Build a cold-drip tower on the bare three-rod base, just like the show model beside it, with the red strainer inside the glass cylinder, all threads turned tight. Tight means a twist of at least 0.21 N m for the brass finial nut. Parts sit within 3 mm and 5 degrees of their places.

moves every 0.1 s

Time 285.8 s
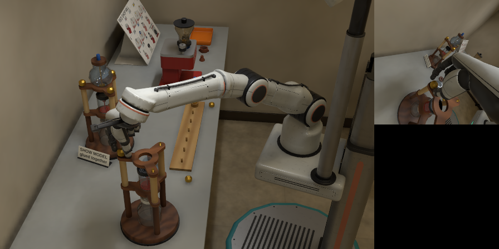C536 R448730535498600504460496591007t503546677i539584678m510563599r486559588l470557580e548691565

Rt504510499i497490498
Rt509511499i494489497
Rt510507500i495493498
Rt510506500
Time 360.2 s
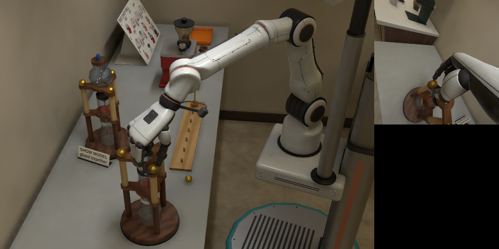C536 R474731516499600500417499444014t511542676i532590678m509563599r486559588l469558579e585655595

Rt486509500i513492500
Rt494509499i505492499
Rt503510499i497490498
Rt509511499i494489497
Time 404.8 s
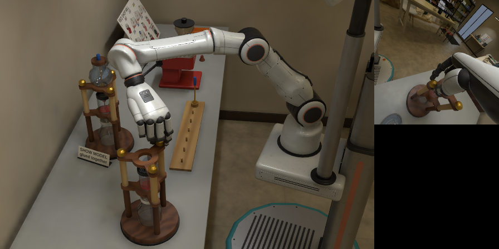C536 R477730547505600498556495417000t508553677i537584679m510563599r486559588l470557579e551672597

Rt511505498i493492496
Rt512506498i493491497
Rt512507498i493491497
Rt512509497i494490496
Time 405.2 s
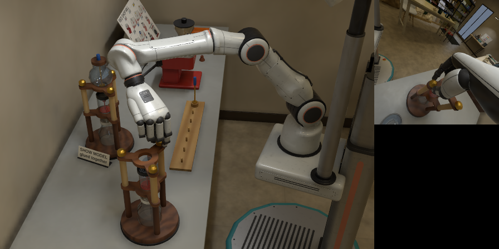C536 R477730547505600498556496417006t513548677i529587679m510563599r486559588l470557579e551672597

Rt511510497i496489496
Rt505499500i496500500
Rt503497500i499502500
Rt502495500i500504500
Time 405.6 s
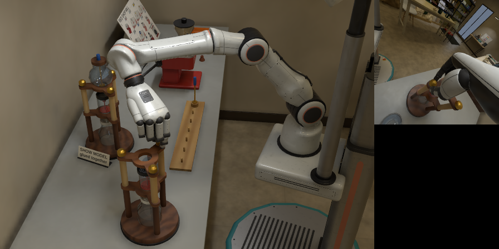C536 R476730547505600498556496417011t521544677i522589679m510563599r486559588l470557579e551672597

Rt499497500i502503500
Rt492499500i508501500
Rt485504500i514497500
Rt484508500i515493500
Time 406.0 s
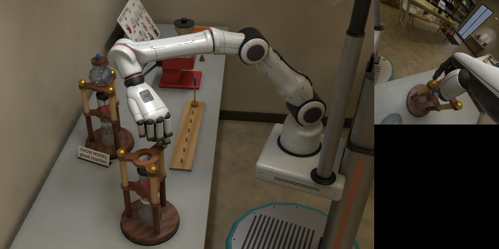C536 R477730547505600498556496417014t513542677i531591679m510563599r486559588l470557579e551672597

Rt489509499i509492499
Rt499510499i501491499
Rt507511499i496489498
Rt509511499i494488497
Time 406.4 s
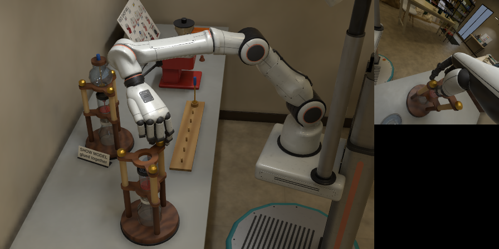C536 R477730547505600498556495417000t506554677i539583679m510563599r486559588l470557579e551672597

Rt509505500i495491497
Rt509505499i494491497
Rt510504499i494492497
Rt511505498i493492496
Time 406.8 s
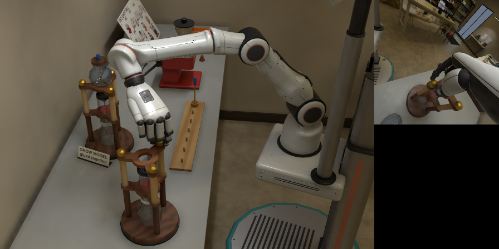C536 R477730547505600498556495417000t508552677i536584679m510563599r486559588l470557579e551672597

Rt512505498i493491496
Rt512507497i493491496
Rt512508498i494490497
Rt512509498i495489497
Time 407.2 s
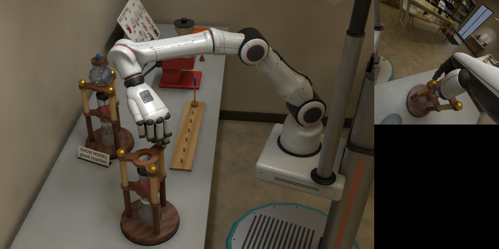C536 R477730547505600498556495417007t515547677i527587679m510563599r486559588l470557579e551672597

Rt510510497i497489497
Rt505498500i498501500
Rt503495500i499504500
Rt501495500i500504500
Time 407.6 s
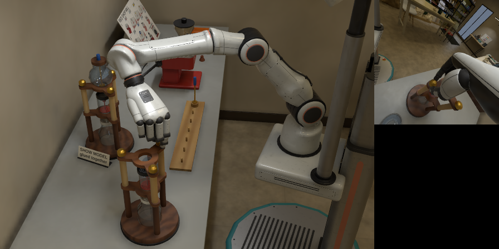C536 R477730547505600498556495417012t522544677i522590679m510563599r486559588l470557579e551672597

Rt495498500i506502500
Rt487502500i512498500
Rt483507500i515494500
Rt486508499i512492499
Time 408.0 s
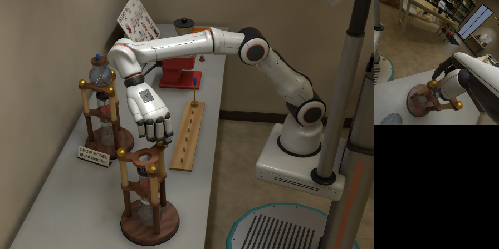C536 R477730547505600498556496417011t509544677i535589679m510563599r486559588l470557579e551672597

Rt496509499i505492499
Rt505510499i498490498
Rt509511499i494488497
Rt509506500i494490497
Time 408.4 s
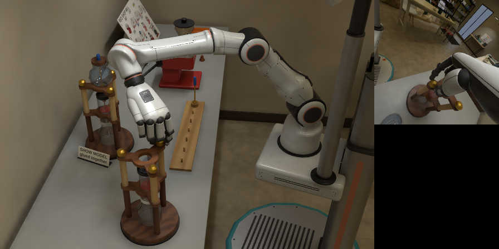C536 R477730547505600498556495417000t506554677i539582679m510563599r486559588l470557579e551672597

hold
Rt509505499i494491497
Rt510506499i493492497
Rt511506498i492492497
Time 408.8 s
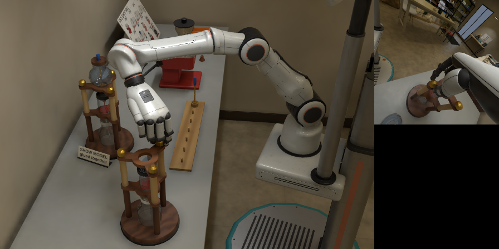C536 R477730547505600498556495417002t510551677i535585679m510563599r486559588l470557579e551672597

Rt512507497i493491496
Rt511508497i493490496
Rt511509497i495489496
Ri496489497
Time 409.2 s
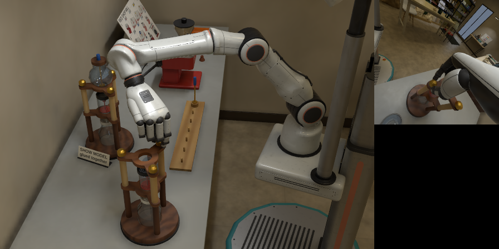C536 R477730547505600498556495417008t518546677i525588679m510563599r486559588l470557579e551672597

Rt504499500i497500500
Rt503497500i499503500
Rt502496500i500504500
Rt497497499i503503499
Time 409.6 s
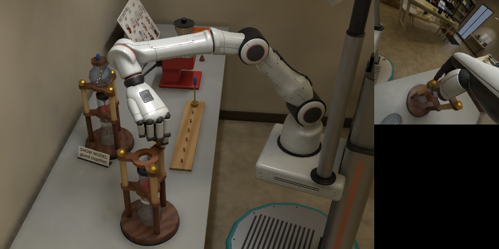C536 R477730547505600498556496417013t522543677i522591679m510563599r486559588l470557579e551672597

Rt490500500i509500500
Rt484505500i514496500
Rt485508500i515492500
Rt492509499i508492499
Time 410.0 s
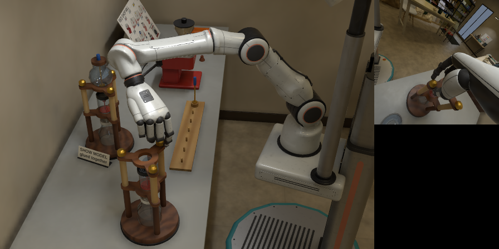C536 R477730547505600498556496417008t506546677i538587679m510563599r486559588l470557579e551672597

Rt501510500i500491499
Rt507511499i494489498
Rt509510499i494488497
R501499501t509505499i495491497
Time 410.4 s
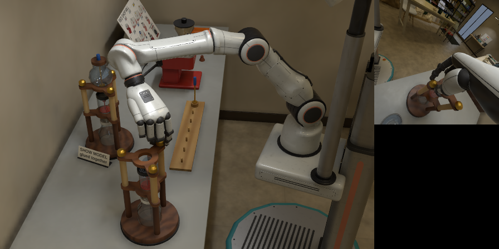C536 R477730547505600498556495417000t506554677i538583679m510563599r486559588l470557579e551672597

Ri495491497
Rt510504499i494492497
Rt511505498i493492496
Rt513506498i493492496
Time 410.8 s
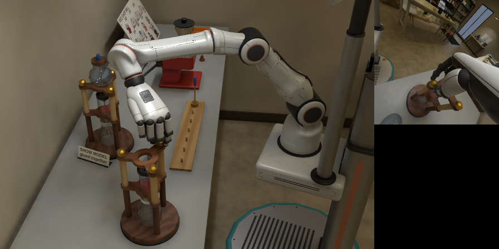C536 R477730547505600498556496417003t510551677i534585679m510563599r486559588l470557579e551672597

Rt513507497i493491496
Rt512508497i493490496
Rt511510497i495489497
hold
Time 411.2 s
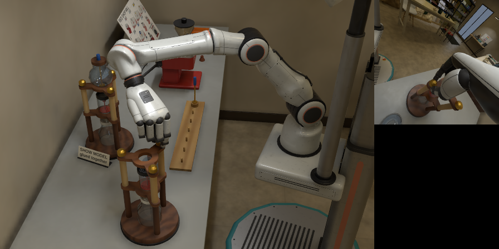C536 R476731547505600498556496417008t519547677i523587678m510563599r486559588l470557579e551672597

Rt503497500i498502500
Rt502495500i499505500
Rt500495500i501504500
Rt493498500i507502500
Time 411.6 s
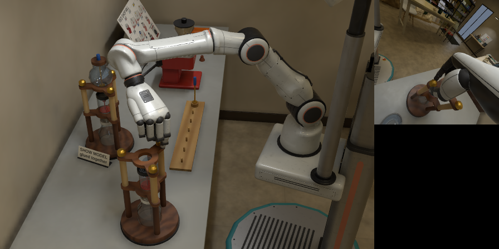C536 R477730547505600498556495417014t522542677i522591679m510563599r486559588l470557579e551672597

Rt486503500i513497500
Rt484507500i516493500
Rt489509500i511492500
Rt497509500i503492499
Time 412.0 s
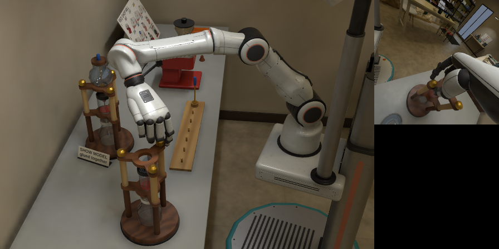C536 R477730547505600498556496417006t504547677i540586679m510563599r486559588l470557579e551672597

Rt505511499i496490498
Rt509511499i494488497
Rt509506500i494490498
Rt509505499i495491497
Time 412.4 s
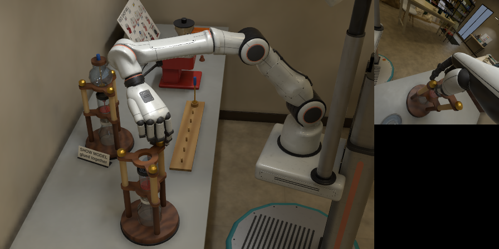C536 R477730547505600498556495417000t507554677i538583679m510563599r486559588l470557579e551672597

Rt510505499i495491497
Rt511505498i494491496
Rt512505498i493492496
Rt512506498i492491496
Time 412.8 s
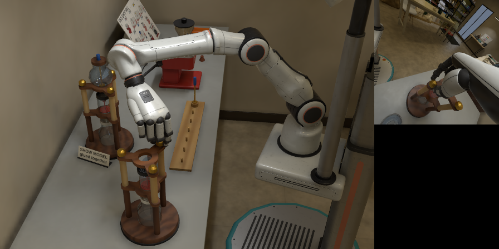C536 R477730547505600498556495417004t511550677i533586679m510563599r486559588l470557579e551672597

Rt512508497i493490496
Rt511509497i494489496
Rt509511497i496489497
Rt504499500i497500500
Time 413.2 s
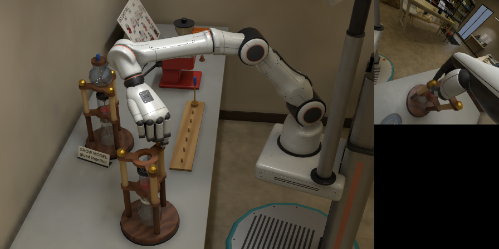C536 R477730547505600498556495417009t521546677i523588679m510563599r486559588l470557579e551672597

Rt502496500i499504500
Rt501495500i501504500
Rt496497500i505503500
Rt489501500i511499500
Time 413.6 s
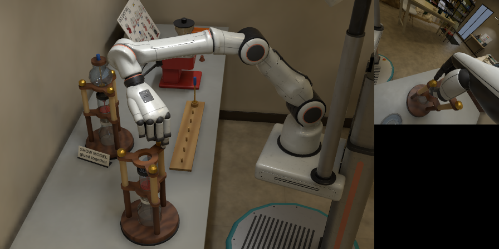C536 R477730547505600498556495417015t521541677i524592679m510563599r486559588l470557579e551672597

Rt484506500i515494500
Rt485509500i513492500
Rt493509499i506492499
Rt502510499i498491498
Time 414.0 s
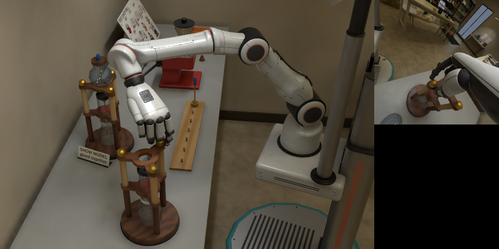C536 R477730547505600498556496417003t503550677i540584679m510563599r486559588l470557579e551672597

Rt508511499i494489497
Rt510507500
R501499501i495491498
Rt509505499i495491497
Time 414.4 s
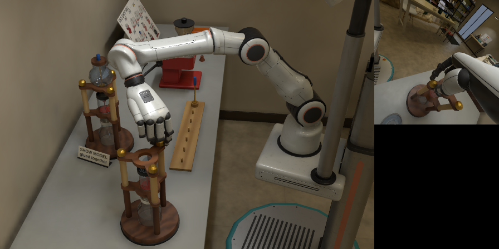C536 R477730547505600498556495417000t507554677i537583679m510563599r486559588l470557579e551672597

Rt510505498i494491496
Rt511505498i493491496
Rt512506497i493491496
Rt512507497i493491496
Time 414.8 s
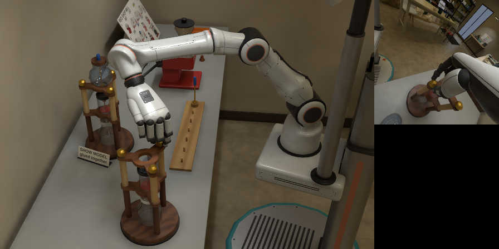C536 R477730547505600498556496417005t512549677i531586679m510563599r486559588l470557579e551672597

Rt512509497i494490496
Rt511510498i495489497
Rt506499500i496500500
Rt503497500i498502500
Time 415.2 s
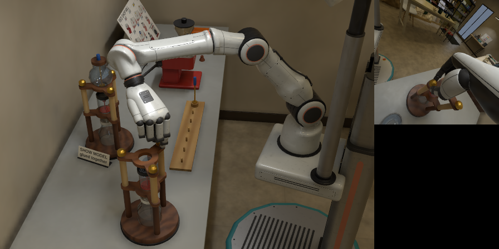C536 R476731547504600498556496417008t520546677i522588679m510563599r486559588l470557579e551672597

Rt502495500i500504500
Rt499497500i502503500
Rt492499500i509501500
Rt485504500i514497500
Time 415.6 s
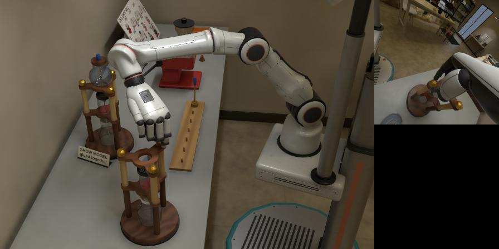C536 R477730547505600498556496417015t519541677i526592679m510563599r486559588l470557579e551672597

Rt484508500i515493500
Rt490509500i509492500
Rt499510500i501491499
Rt507511499i496489498
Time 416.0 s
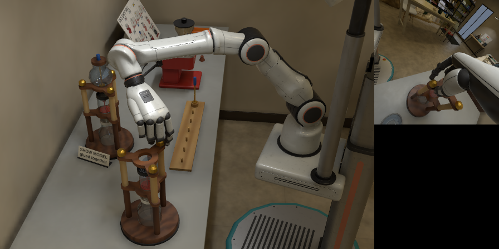C536 R477730547505600498556495417001t504551677i540584679m510563599r486559588l470557579e551672597

Rt509511498i494488496
Rt509505499i495491497
Rt509505499i494491497
Rt510504499i494492497
